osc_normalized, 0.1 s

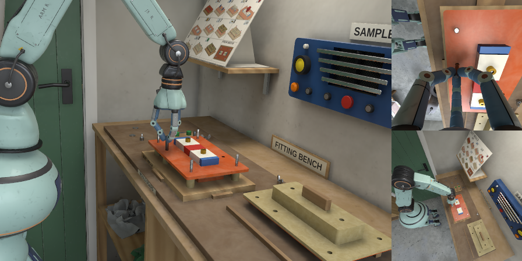R 388 -56 120, -4 -1 -100, 87 -50 -3, 5, tips 0 -11 146, 8 5 146, -9 5 146. Base. Camera -24 -1075 475, 43 86 -29, 90 -43 6

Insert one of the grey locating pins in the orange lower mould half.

[0.000, 0.001, -0.008, 0.000, 0.000, 0.000, 1.00, 0.000, 0.000, 0.000, 0.000, 0.000, 0.000, 0.000, 0.000, 0.000, 0.000, 0.000, 0.000]
